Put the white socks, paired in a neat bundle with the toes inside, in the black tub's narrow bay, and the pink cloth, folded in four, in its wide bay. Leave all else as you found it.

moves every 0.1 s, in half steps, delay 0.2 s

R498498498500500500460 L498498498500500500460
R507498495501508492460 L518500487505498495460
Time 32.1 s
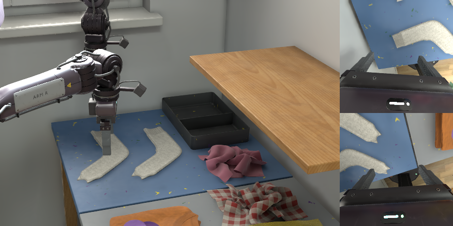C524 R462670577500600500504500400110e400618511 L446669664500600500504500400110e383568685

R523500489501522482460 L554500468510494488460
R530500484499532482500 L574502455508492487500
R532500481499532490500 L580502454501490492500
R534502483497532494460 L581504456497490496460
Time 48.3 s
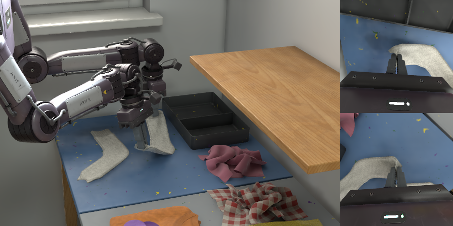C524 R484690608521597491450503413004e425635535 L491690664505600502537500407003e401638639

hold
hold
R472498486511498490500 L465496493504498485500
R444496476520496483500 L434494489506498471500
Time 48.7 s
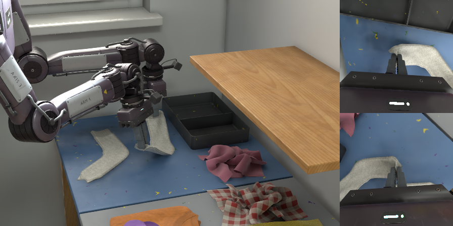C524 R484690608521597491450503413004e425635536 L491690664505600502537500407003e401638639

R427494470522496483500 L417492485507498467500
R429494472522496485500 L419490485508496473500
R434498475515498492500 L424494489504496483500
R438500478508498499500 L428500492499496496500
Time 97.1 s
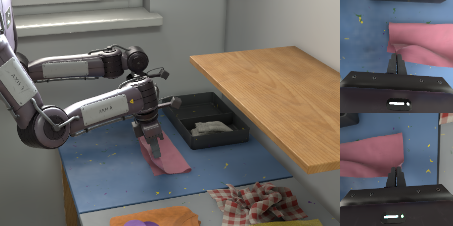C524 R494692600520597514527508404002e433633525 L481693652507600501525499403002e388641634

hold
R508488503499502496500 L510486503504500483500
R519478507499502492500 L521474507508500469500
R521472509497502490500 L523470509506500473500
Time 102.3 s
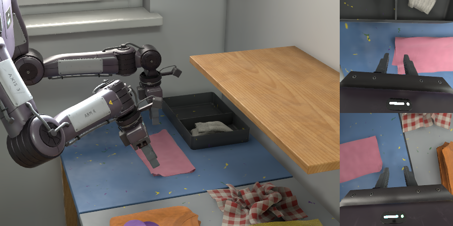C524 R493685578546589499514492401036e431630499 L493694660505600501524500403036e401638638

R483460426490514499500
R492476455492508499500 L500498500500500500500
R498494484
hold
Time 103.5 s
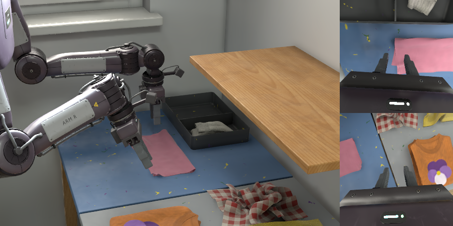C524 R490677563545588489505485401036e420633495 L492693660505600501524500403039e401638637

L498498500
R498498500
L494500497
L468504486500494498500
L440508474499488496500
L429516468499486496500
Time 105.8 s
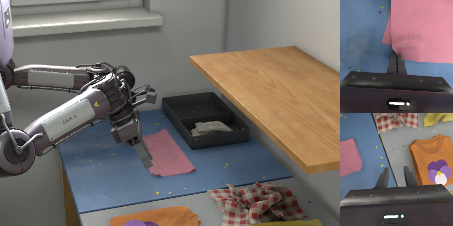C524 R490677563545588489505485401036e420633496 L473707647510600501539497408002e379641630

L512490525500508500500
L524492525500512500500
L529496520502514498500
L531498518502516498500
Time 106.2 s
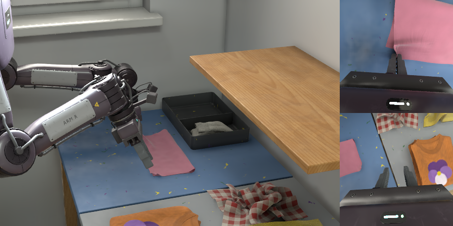C524 R490677563545588489505485401036e420633496 L475706651509600500535497406002e381641631

L532498516500516498500
L532496512500514498500
L519498503502510500500
L504498501502504500500
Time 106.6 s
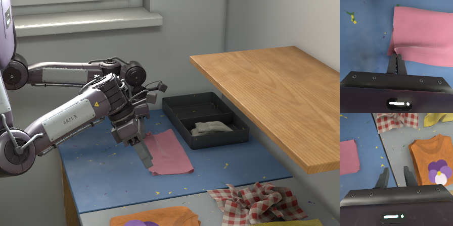C524 R490677563545588489505485401036e420633496 L483705655511599499523497403002e390641633

hold
hold
R504512526503500508497 L500504498508508511500
R511526553506498515497 L500510498517512520500
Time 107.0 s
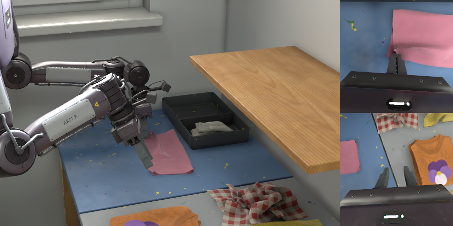C524 R490677563545588489505485401036e420633495 L484705655511599500521498402002e390641633

R515530565504498516500 L499508504520508515500
R515528565500500512500 L497504505519502507510
R513526563497500508500 L495502505513500504500
R513526561497500508500 L493502511506500501522
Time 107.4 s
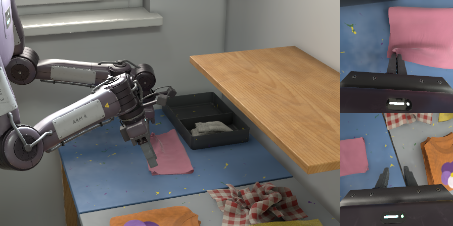C524 R493683574536593492507489401033e422636507 L484706655501599512515511402002e394640641

R515528561499498510500 L494502513
R515530563502498512500 L494502513500500500533
R512534559511498519500 L493504511
R510540553520496525500e520484558 L493504509
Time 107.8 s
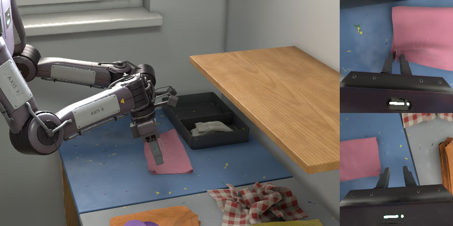C524 R497690588529595491509488401033e430634520 L484706658500599516515516402024e394639644

R506550544524496527500 L495506505496500501500
R503554534522498527500 L496506503492500499500
R499544520514498516500 L496508501485500496500
R497528506 L496510501479500495500
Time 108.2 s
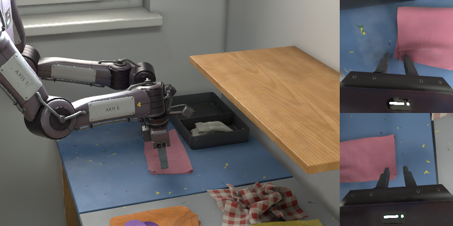C524 R499700599511599504511503401033e435631533 L484706659500599513515513402036e394639644

R497522496 L496510499475500497500
R499520496500500500490 L496510499477500497488
R500510502 L497508492488498498500
R499510508500500500478 L498508488496498499476
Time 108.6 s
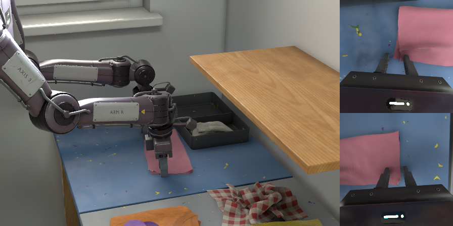C524 R499706601506599509512508401033e437629536 L484707660503600497515497401037e395640636

R498510512 L497510482
R497508523506500499472 L499510478498500502463
R496508515 L501508478
R495508507 L498508484498500500500
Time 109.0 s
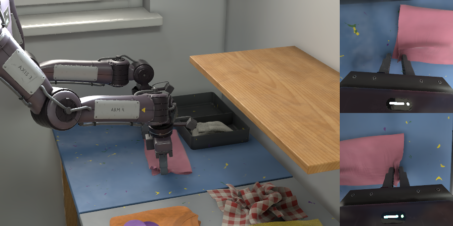C524 R499707603506599508512508401005e438627538 L484707658504600495515494401019e396639634

R495508505
L497510492
hold
R496506501 L495504495
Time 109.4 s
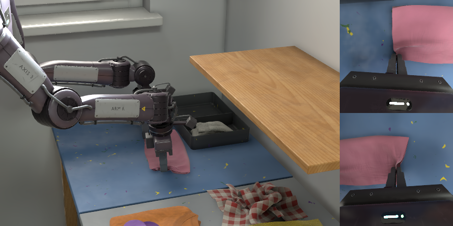C524 R499707605506599509512508401002e438627539 L484707656504600494515494401003e396640633

R496488501 L497482494
R496470501 L497460494
R496472501 L497464494
hold
hold
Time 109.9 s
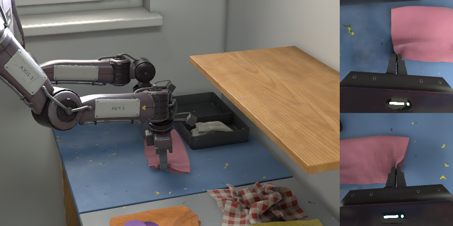C524 R499704606506599509512508401002e437628539 L485703655504600494515493401002e395640632

R500498498
hold
hold
R497498496 L498498498
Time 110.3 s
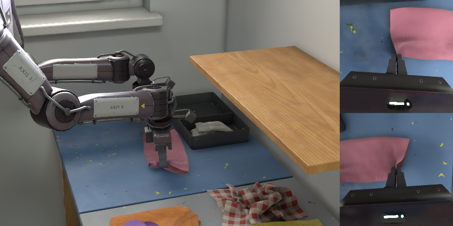C524 R499702606506599509512508401002e437628539 L484701655504600493515493401002e395640632

hold
R499498496
R499498496
hold
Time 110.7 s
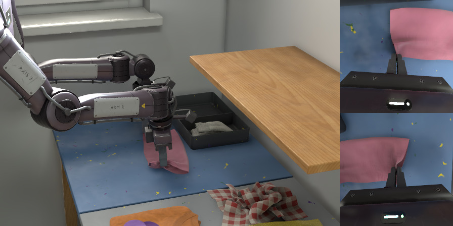C524 R499702606506599509512508401002e437628539 L484701655504600493515493401002e395640632

hold
R508476501490502487500 L508470501503500494500
R518452501482502474500 L516444502506500485500
R519442503481502468500 L518434501508498483500
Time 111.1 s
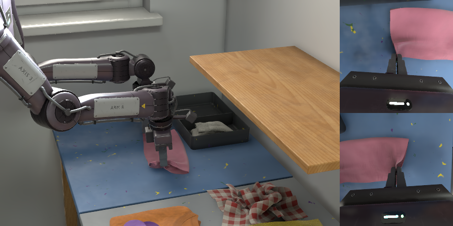C524 R499702605507599508512507401002e437628539 L484700655504600494515493401002e395640632

R514444502484502470500 L516434502508498483500
R514444500493500479500 L514436502508500485500
R514444502502498488500 L512436500508500485500
R512444500507498493500 L510434501508500483500
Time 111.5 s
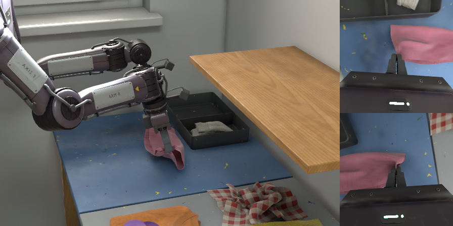C524 R503690606529596495510492401002e439627536 L489686656517599499515496401002e392640631

R508446499507498493500 L506436499508500485500
R497464496505500495500 L497458496505500491500
R487490494 L487488496
R475516493501500504500 L475518493499500504500
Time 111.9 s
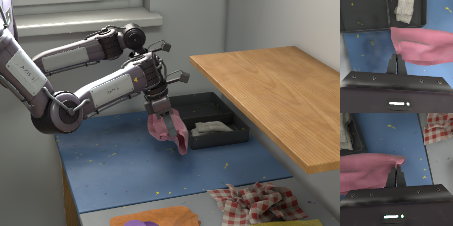C524 R506678607535594500511496401002e439628533 L491672656528596504515500401002e389641633

R466532491499500508500 L466538491499500508500
R460538491499500508500 L462548489497500510500
R460538489499500508500 L460550491497500510500
R460540489499500510500 L460548489497500510500
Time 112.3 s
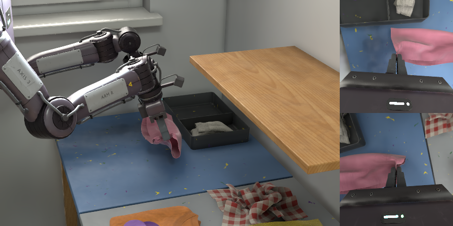C524 R500682605531595500511497401002e435631532 L485678655525597503515500401002e385641632

R460538489499500510500 L462548489498500512500
R460538489499500508500e489506495 L462550489498500512500
R462538489499500508500 L462548489499500510500
R462540487499500510500 L462548489497500510500
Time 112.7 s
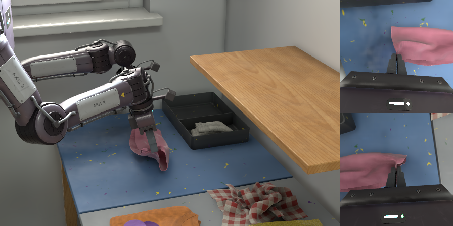C524 R491691604524597500511497401002e431633531 L477689653516599501515499401002e380641631

R462540487499500510500 L462548489497500510500
R462540487499500508500 L462548487497500510500
R466536489499500508516 L464544489497500510516
R479522493 L477524493
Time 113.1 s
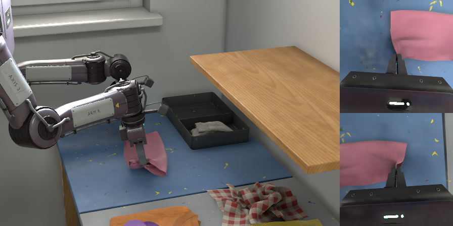C524 R483700602517599499512497401002e427635529 L469700651508600499515498401002e376641630

R494506497500500502534 L492506499500500502534
R501496492 L497496506
R502492484 L496492513
R501472478 L495472519
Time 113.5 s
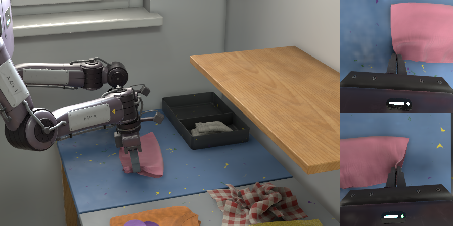C524 R480704600514599499512498401007e425636528 L465705650504600499515498401003e375641630

R502452469500500498500 L497452523500500500514
R503446449497502490500 L516450514502500498500
R502452429494502483500 L539460505503500494500
R505454419495502478500 L553474501505500493500
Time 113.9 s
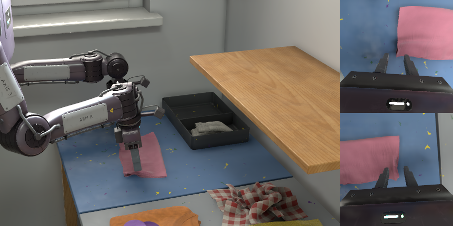C524 R480697595516599499512497401036e422637526 L465698655504600498515498401038e375641629

R505456419495502478500 L554488496503500495500
R505456421493504479500 L534494497501500496500
R503454421493504479500
R501454421495502478500
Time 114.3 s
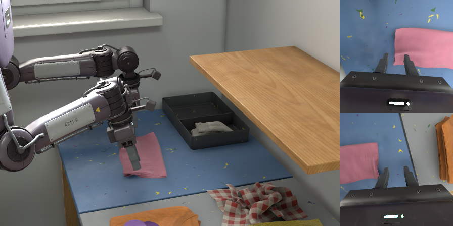C524 R481687577531595494509491401036e416638511 L476693654508600501515500401038e382641632

R502456425495502478500
R502474453
hold
hold
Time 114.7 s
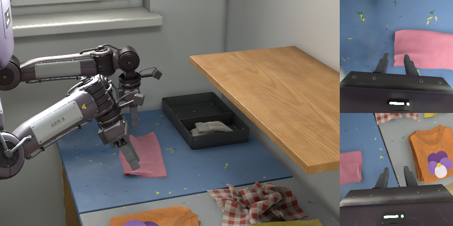C524 R482677561545589490505486401036e416633492 L476693654509600501515500401038e383641632

hold
hold
R498498498500500498500 L498498498
L499520494497498505500
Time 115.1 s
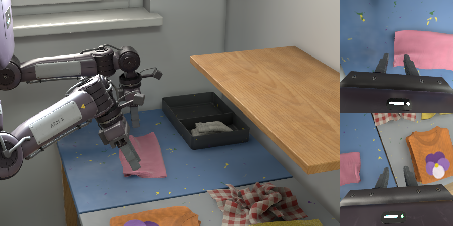C524 R482677561545589489505486401036e415632490 L476693655509600501515500401038e383641632

L501556490490498514500
L499570492488498514500
L499558496
L499534496500500500487
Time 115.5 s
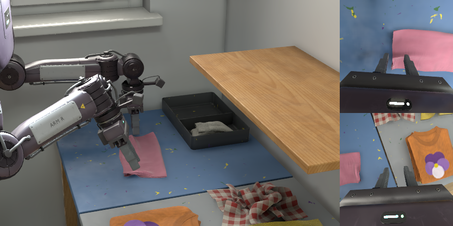C524 R482677560546588489505486401036e416632490 L476701653502600496516496401038e387641632

L497512490500500500500
L498510486500500500475
L499510482
R500500500 L499508476496500501467
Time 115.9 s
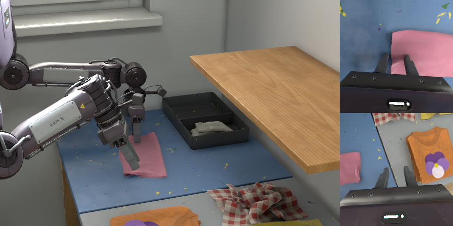C524 R482677560546588489505486401036e416632490 L477707653501600496517496402039e389641632

L497510482
L498510488
hold
hold
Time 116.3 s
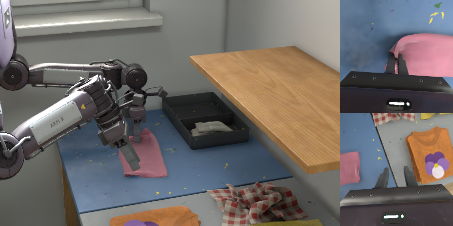C524 R482677560546588489505486401036e416632490 L477707649501600495517495402007e389641631

hold
L496490486
L499454468
L503442467
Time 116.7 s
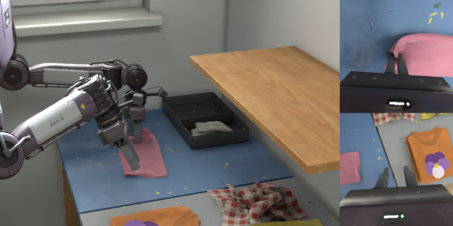C524 R482677560546588489505486401036e416632490 L477707649501600495517495402003e389641631

L500466484
hold
hold
hold
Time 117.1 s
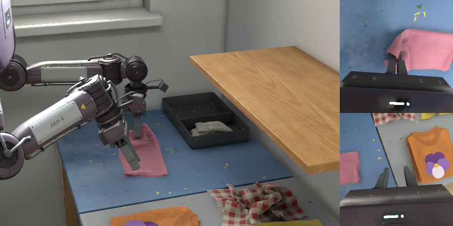C524 R482677560546588489505486401036e416632490 L478698643501600495517495402003e388641630

hold
hold
L501464482501500482500
L505432461503500465500
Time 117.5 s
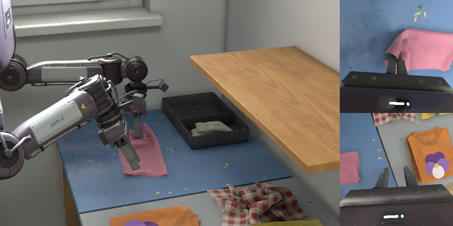C524 R482677561546588489505486401036e416632490 L478699644501600494517494402003e388641630

L506428445501500464500
L509442434498502470500
L513466423498502484500
L515486423497502496500
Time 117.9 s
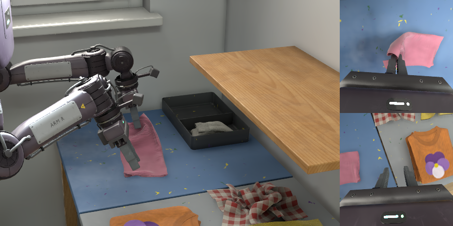C524 R482677560546588489505486401036e416632490 L479686634523597495515491402003e378641627

L509496452
hold
hold
hold
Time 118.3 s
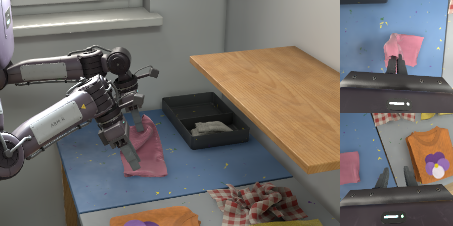C524 R482677560545588489505486401036e416632490 L482683622527596494514490402003e377641629

hold
hold
L500500500
L500500500
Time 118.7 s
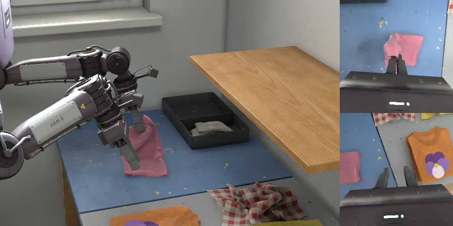C524 R482677560546588489505486401036e416632490 L481683622527596493514489402003e377641628

hold
hold
L505512477500500502500
L509524452503500506500
L509532448507500507500
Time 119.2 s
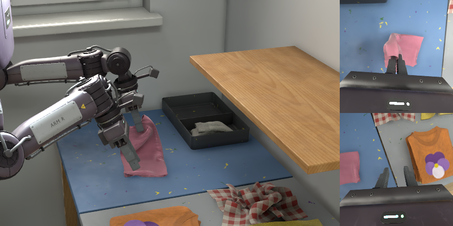C524 R482677560546588489505486401036e416632490 L482683622527596493514489402003e377641628

L507538452507502507500
L506546457505502507500
L503552463505500507500
L502556471505500505500
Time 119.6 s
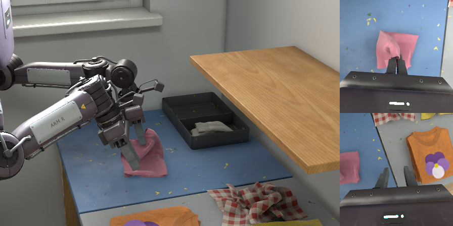C524 R482677560545588489505486401036e416632490 L484690611522598497514494401003e384641633

L501554482503500506500
L499534490503502504500
hold
L498500500500500500500
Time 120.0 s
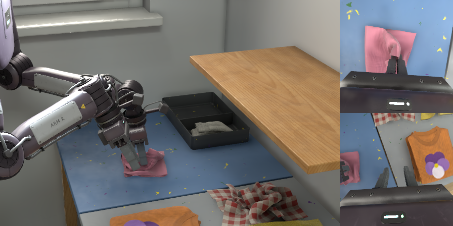C524 R482677560546588489505486401036e416632490 L485703605517599501514498401003e390641632

hold
L498498502500500500517
L498498502
L498498500500500500533
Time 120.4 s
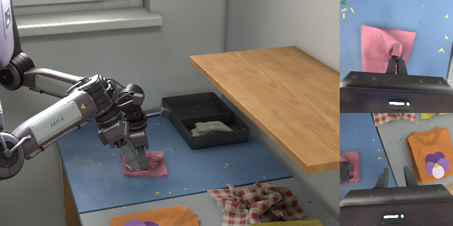C524 R482677560546588489505486401036e416632490 L485704604516599501513499401003e391641632

L499498494
L500496486
L503490477494500499500
L502486469487500496500
